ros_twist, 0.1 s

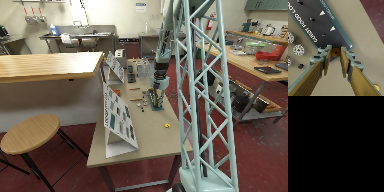R 645 -320 59, 0 0 -100, -91 -42 0, 24. Base. Head -31 36. Camera 55 165 680, 69 -41 -59, -51 -86 0

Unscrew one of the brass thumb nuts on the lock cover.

twist: {linear: {x: 0.000, y: 0.000, z: 0.000}, angular: {x: 0.00, y: 0.00, z: 1.50}}
gripper: {position: 0.000}
cmd_vel: {linear: {x: 0.000, y: 0.000}, angular: {z: 0.00}}
head: {pan: 0.00, tilt: 0.00}
